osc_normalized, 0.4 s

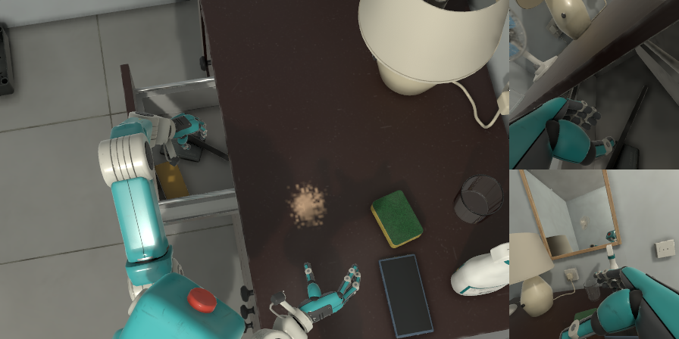R 354 105 1017, 33 90 -28, 94 -28 21, 63, tips 10 -8 81, 14 69 82, 3 70 83, -8 70 80, -19 69 68. L 175 473 726, 16 -14 -98, -87 -48 -7, 24, tips 10 -14 82, 14 -48 83, 3 -48 83, -8 -48 80, -18 -49 72. Camera 158 -153 2364, 7 31 -95, 98 -18 2

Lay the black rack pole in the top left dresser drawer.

[0.000, 0.000, 0.000, 0.000, 0.000, 0.000, -1.00, 0.000, 0.000, 0.000, 0.000, 0.000, 0.000, 0.000, 0.000, 0.000, 0.000, 0.000, 0.000, 0.000, 0.000, 0.000, -0.077, 0.008, 0.430, 0.146, -0.255, -0.091, 0.24, 0.000, 0.000, 0.000, 0.000, 0.000, 0.000, 0.000, 0.000, 0.000, 0.000, 0.000, 0.000, 0.000, 0.000, 0.000]
